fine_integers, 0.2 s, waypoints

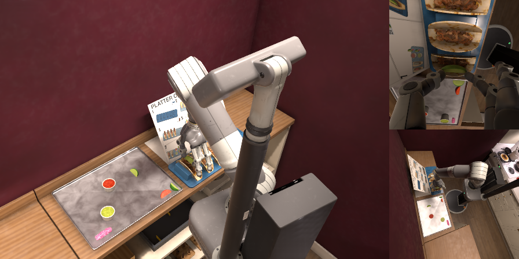R 477 -14 982, -3 12 -99, -97 -25 0, 43, tips 0 -32 176, 30 100 175, 0 35 178, -30 95 176. Base. Camera -422 524 2083, 63 -39 -67, -48 -87 5
47702,-1442,98169,-24253,18694,1546,4320,0,-3181,17559,3034,9967,17463,0,3469,17793,-3034,9515,17628,0,0,0

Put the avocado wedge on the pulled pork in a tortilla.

47754,-1397,97863,-24284,18665,1521,2849,0,-2490,17398,3034,10001,17448,0,2440,17582,-3034,9514,17635,23,3,-5
